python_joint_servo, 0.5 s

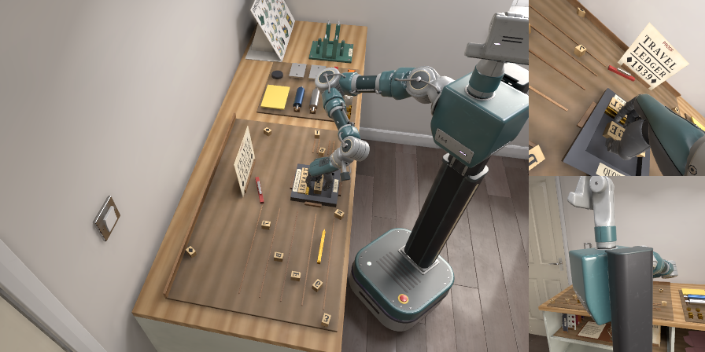R joints 43 63 -68 133 28 -102 110, 408 -238 903, -1 2 -100, 69 -72 -2, 20, tips 15 23 124, 15 71 125, 6 43 74, -10 40 66, -22 40 59. Torso joints 738. Base. Camera 1071 435 2030, -36 -55 -75, -83 56 -2
arm.servo_j([0.759, 1.100, -1.192, 2.326, 0.485, -1.779, 1.918])
arm.gripper.move(0.020)
arm.move_thumb(0.015, 0.023, 0.124)
arm.move_index(0.015, 0.071, 0.125)
arm.move_middle(0.006, 0.043, 0.074)
arm.move_ring(-0.010, 0.040, 0.066)
arm.move_little(-0.022, 0.040, 0.059)
torso.move(0.738)
base.move(0.000, 0.000, 0.000)

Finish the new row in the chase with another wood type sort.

arm.servo_j([0.948, 0.956, -1.286, 2.318, 0.628, -2.012, 2.059])
arm.gripper.move(0.023)
arm.move_thumb(0.015, 0.021, 0.124)
arm.move_index(0.014, 0.073, 0.125)
arm.move_ring(-0.010, 0.040, 0.065)
arm.move_little(-0.021, 0.039, 0.059)
